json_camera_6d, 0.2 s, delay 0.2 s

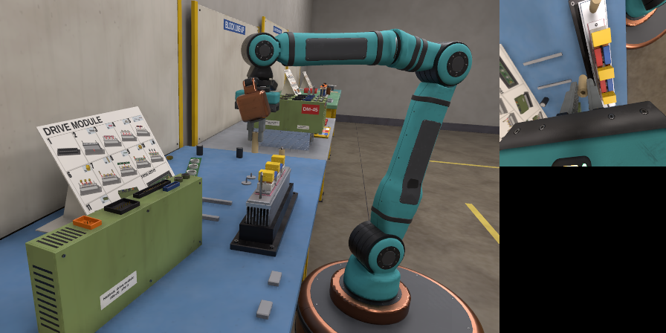R 16 -82 992, -4 95 30, 96 12 -25, 17. Camera 433, 4 -96 -28
{"arm": {"position": [0.016, -0.082, 0.992], "rotation": [0.273, -0.275, 0.922, 0.961, 0.121, -0.249], "gripper": 0.017}}

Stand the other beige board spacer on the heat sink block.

{"arm": {"position": [0.025, -0.075, 0.873], "rotation": [0.272, -0.267, 0.925, 0.961, 0.117, -0.249], "gripper": 0.000}}
